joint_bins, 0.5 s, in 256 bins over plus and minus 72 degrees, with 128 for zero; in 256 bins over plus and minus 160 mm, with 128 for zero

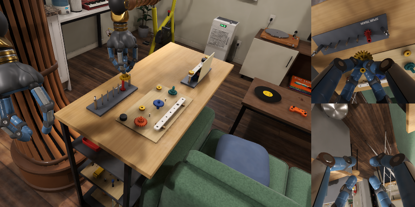R joints 80 75 -73 135 57 -99 34, 612 -437 248, 54 -19 -82, 84 23 49, 49, tips 0 -35 179, 34 0 179, 0 34 179, -34 0 179. L joints 41 89 -86 129 83 -90 22, 545 75 170, 15 -5 -99, -40 91 -11, 7, tips 0 12 179, 13 0 179, 0 -15 180, -14 0 179. Torso joints 331. Camera 1039 -658 703, -30 71 -64, 88 47 11

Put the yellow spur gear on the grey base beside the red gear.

128 128 128 128 128 128 128 64 128 128 128 128 128 128 128 128 128 128 128 128 125 126 125 125 136 126 121 0 128 128 128 128 128 129 128 129 128 128 127 128 128
